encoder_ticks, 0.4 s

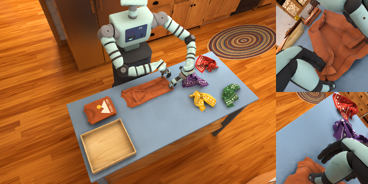R joints 63 9 -64 84 81 -78 16, 382 145 872, -2 -12 -99, 9 99 -12, 33, tips 13 17 104, 17 62 105, 3 63 106. L joints 50 51 -55 84 123 -63 -45, 490 155 862, 1 -12 -99, -9 99 -12, 34, tips 13 -16 105, 18 -63 105, 3 -62 105. Torso joints 283. Base. Camera 1171 -533 2098, -50 27 -82, 44 90 3
2760,2149,1323,3004,2967,1159,2228,33,13,17,104,17,62,105,3,63,106,2622,2632,1420,3004,3449,1330,1535,34,13,-16,105,18,-63,105,3,-62,105,283,0,0,2048

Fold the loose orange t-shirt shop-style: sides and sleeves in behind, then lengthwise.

2745,2139,1316,2982,2949,1180,2207,33,13,16,104,17,62,105,3,63,106,2618,2624,1419,2994,3445,1333,1527,34,13,-16,105,18,-62,106,3,-63,105,283,0,0,2048
